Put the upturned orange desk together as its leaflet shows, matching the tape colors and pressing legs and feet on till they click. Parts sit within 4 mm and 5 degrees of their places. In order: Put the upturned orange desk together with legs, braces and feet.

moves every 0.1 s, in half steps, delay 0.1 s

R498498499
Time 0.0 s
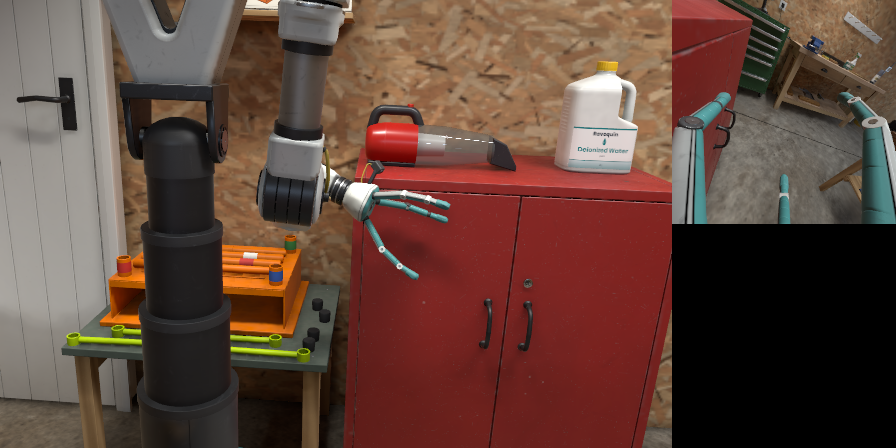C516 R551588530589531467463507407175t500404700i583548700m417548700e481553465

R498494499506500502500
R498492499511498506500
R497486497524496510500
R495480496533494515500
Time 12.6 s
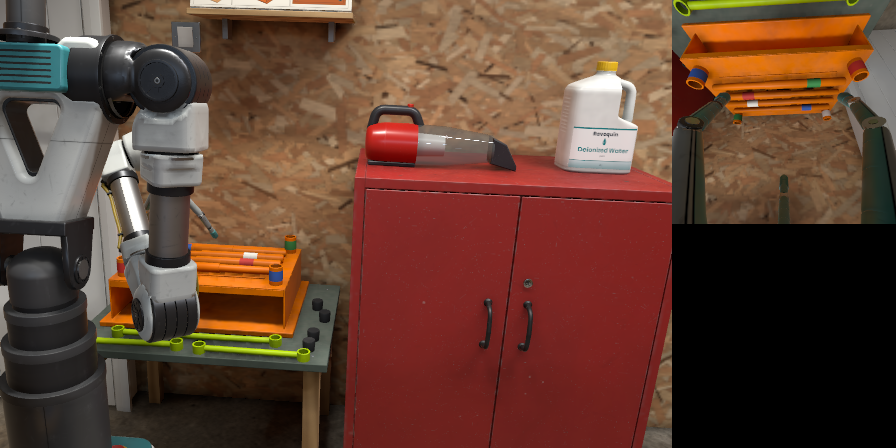C516 R407598589505568573419460543175t500404700i583548700m417548700e427610474

R499512497e496528507
R499502497
hold
hold
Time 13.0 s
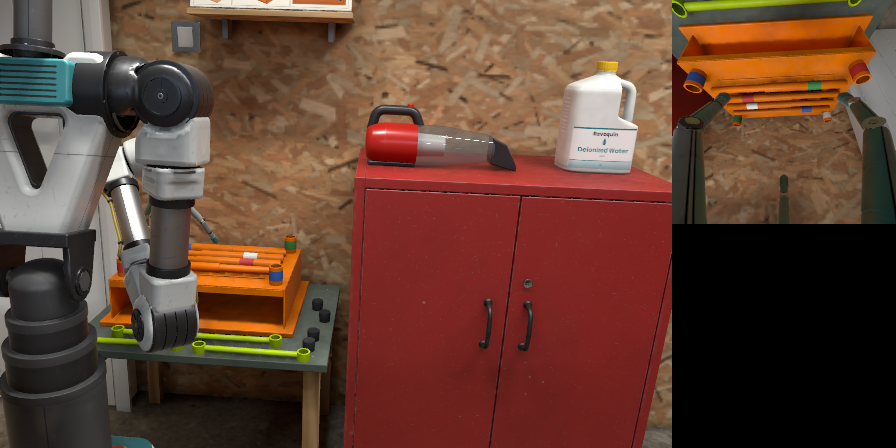C516 R407601589505567574419460542175t500404700i583548700m417548700e426615475

hold
R502506501504498506500t500505500i496498500m504498500
R504514506510496514500t500510500i491495500m509495500
R512526510517494524500t500512500i490494500m510494500
R517536514523492533500t500511500i490494500m509494500
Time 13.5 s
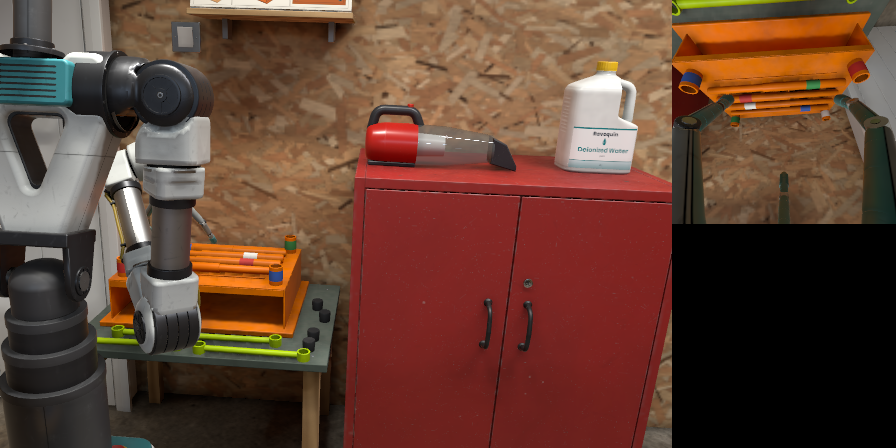C516 R407603590502566575420456540163t500412700i576544700m424544700e427615473

R518542516526490538500t500511500i490494500m509494500
R520544517529490541500t500511500i490495500m510495500
R519544519529490541500t500511500i490495500m510495500
R519544519529490541500t500511500i490494500m510495500
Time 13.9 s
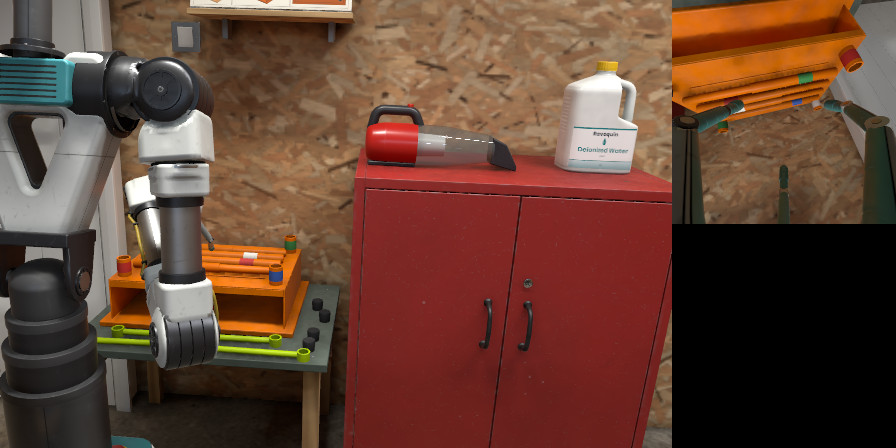C516 R409608593486554583429436529133t500427700i563537700m436537700e438614459

R521540519526488542500t500511500i491494500m510494500
R522536522521488540500t500511500i490494500m510494500
R524528524514488540500t500511500i490494500m510494500
R524520529505490537500t500511500i490494500m510494500
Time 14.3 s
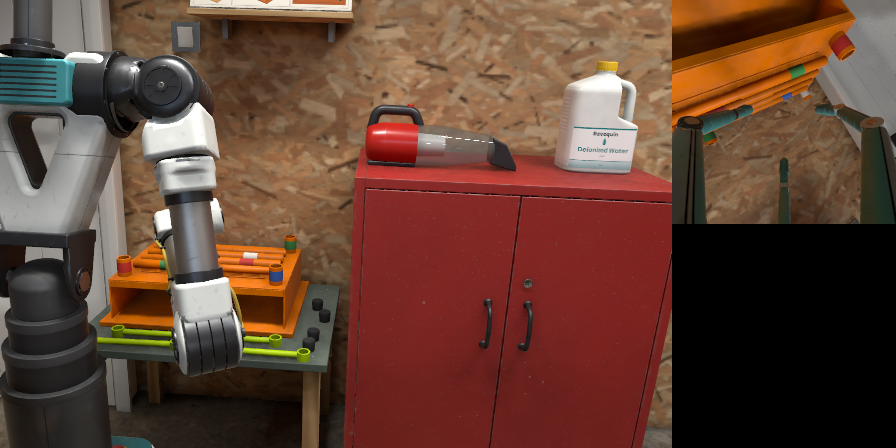C516 R411614597470538588444419516104t500442700i551529700m449530700e450610448

R527514534495488536500t500512500i490494500m510494500
R528506538487488534500t500512500i490494500m510494500
R530496543478486531500t500503499i496498499m504498499
R530490545470486528500t500515497i481489496m519489496
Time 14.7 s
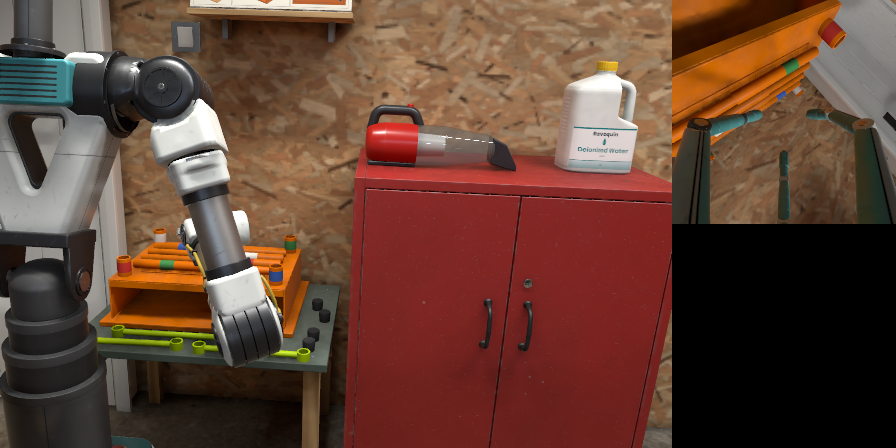C516 R414616602459532585458410514078t500455700i540523700m460523700e465607452

R531482548464484526500t500503500i497498500m503498500
R531480548460482527500t500510499i488493499m512493499e628438612
R533478548458482526500t500496502i506504502m494504502e621428614
R533480548458482526500t500497501
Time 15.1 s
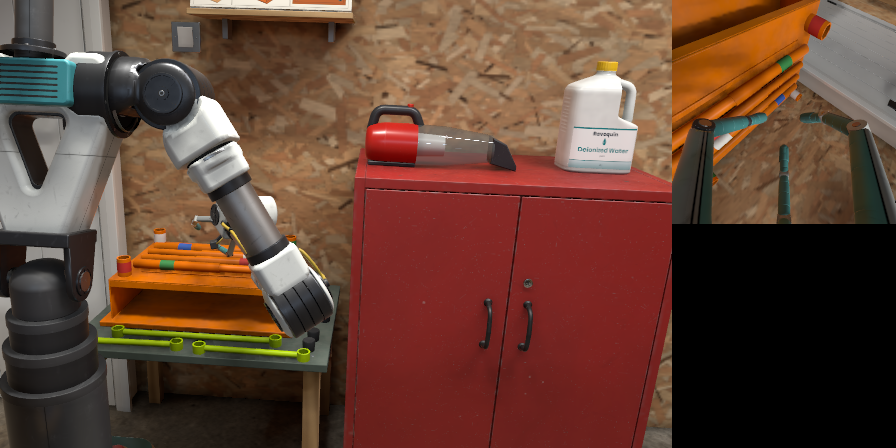C516 R419615609446540574472409529052t500466698i527516698m473516698e484600468

R529480547459484523500i507504501m493504501
R527482546460486521500
R520482544460492514500
R514486542459496510500
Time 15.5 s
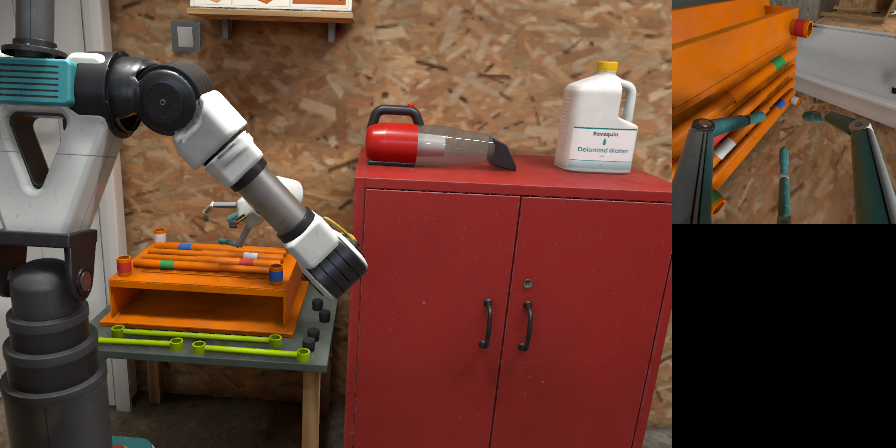C516 R423613616435547559481414547065t500461700i534519699m466520699e498590485

R506488540461502502500
R500494538461508496500
R490498537462514488500
R485502535464518482500
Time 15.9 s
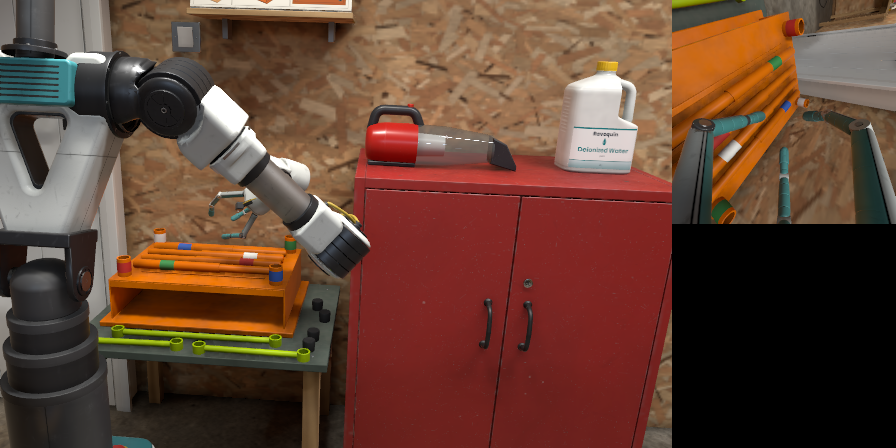C516 R424613622434557549483425564065t500461700i534519699m466520699e500585498

R481504534464522476500
R479506533464524474500
R476506534465526472500
R476506534465526470500
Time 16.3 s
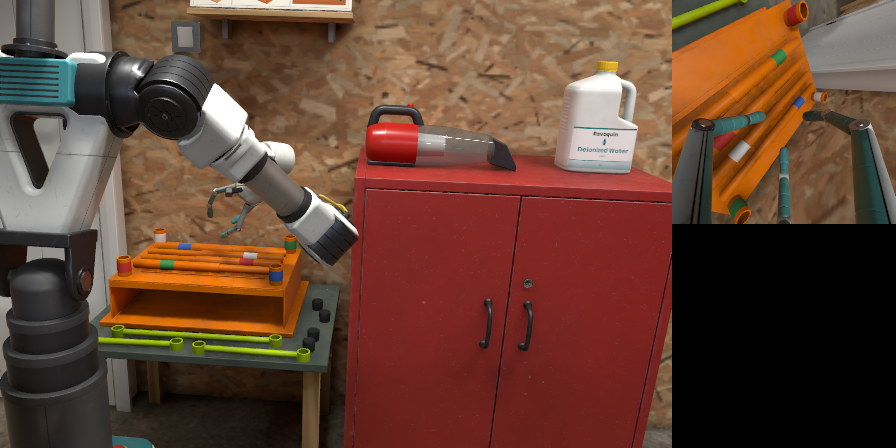C516 R422615627447574542483442580065t500461700i534519699m466520699e495584512

R475506534465526470500
R476506534464524469500
R475508534464524469500
R476510536464524469500
